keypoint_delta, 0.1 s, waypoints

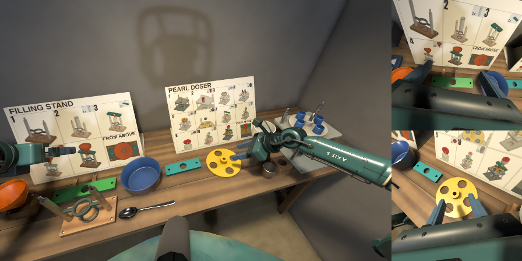R 167 487 415, -61 72 34, 49 0 87, 54. L -422 354 298, -11 71 69, 99 1 15, 110. Base. Camera 578, 0 67 74, 100 0 0

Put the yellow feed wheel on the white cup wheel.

R481513511502502488487502486 L499500499502500500502500503 B500500500
